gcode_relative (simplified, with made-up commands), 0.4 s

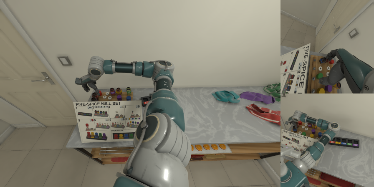R 518 -388 289, 0 0 -100, 100 -9 0, 74, tips 15 2 125, 24 89 126, 6 93 125, -10 40 67, -21 39 60. Base. Head -70 45. Camera 81 -82 707, 24 -67 -71, -94 -34 0

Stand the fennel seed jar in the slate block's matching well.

G91 G1 X-24.1 Y-81.7 Z-39.8 A-0.2 B0.0 C-11.1 S54.3
M100 (thumb) 0.0 8.2 0.0
M100 (index) -0.3 -4.2 0.1
M100 (middle) 0.0 -7.2 0.0
